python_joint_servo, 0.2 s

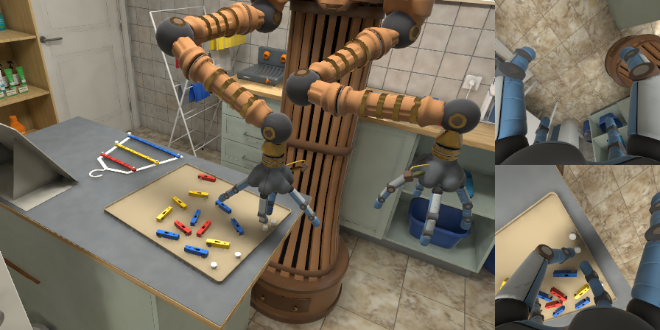R joints 24 88 -113 98 84 -67 77, 640 -33 62, -1 0 -100, 100 -1 -1, 20, tips 0 -20 179, 146 0 157, 0 20 178, -146 0 158. L joints -41 71 92 117 -72 -97 16, 580 377 150, 0 0 -100, 0 -100 0, 195, tips 0 110 179, 110 0 179, 0 -110 179, -110 0 179. Torso joints 456. Base. Camera 1440 141 704, -83 -25 -50, -32 94 6
right.servo_j([0.422, 1.535, -1.978, 1.718, 1.469, -1.177, 1.336])
right.gripper.move(0.020)
right.move_thumb(0.000, -0.020, 0.179)
right.move_index(0.146, 0.000, 0.157)
right.move_middle(0.000, 0.020, 0.178)
right.move_ring(-0.146, 0.000, 0.158)
left.servo_j([-0.723, 1.243, 1.602, 2.035, -1.260, -1.688, 0.273])
left.gripper.move(0.195)
left.move_thumb(0.000, 0.110, 0.179)
left.move_index(0.110, 0.000, 0.179)
left.move_middle(0.000, -0.110, 0.179)
left.move_ring(-0.110, 0.000, 0.179)
torso.move(0.456)
base.move(0.000, 0.000, 0.000)

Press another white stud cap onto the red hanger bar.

right.servo_j([0.420, 1.525, -1.983, 1.711, 1.458, -1.169, 1.338])
right.gripper.move(0.021)
right.move_thumb(0.000, -0.020, 0.178)
right.move_index(0.145, 0.000, 0.158)
left.servo_j([-0.723, 1.243, 1.602, 2.034, -1.260, -1.688, 0.273])
